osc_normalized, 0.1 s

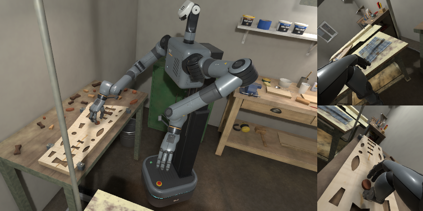R 597 -33 898, 1 0 -100, 77 64 1, 36, tips 17 21 123, 26 74 125, 6 74 125, -13 42 60. L 322 456 984, 0 0 -100, -60 -80 0, 96, tips 17 13 122, 29 -106 123, 6 -107 125, -18 -107 121. Base. Camera 645 1065 1725, -33 -77 -54, -94 33 11

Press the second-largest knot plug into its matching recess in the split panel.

[-0.019, -0.013, -0.006, 0.002, 0.007, 0.000, 0.21, 0.000, 0.000, 0.000, 0.000, 0.000, 0.000, 0.000, 0.000, 0.000, 0.001, -0.004, 0.015, 0.000, 0.000, 0.000, 0.000, 0.000, 0.000, -1.00, 0.000, 0.000, 0.000, 0.000, 0.000, 0.000, 0.000, 0.000, 0.000, 0.000, 0.000, 0.000, 0.000, 0.000, 0.000]
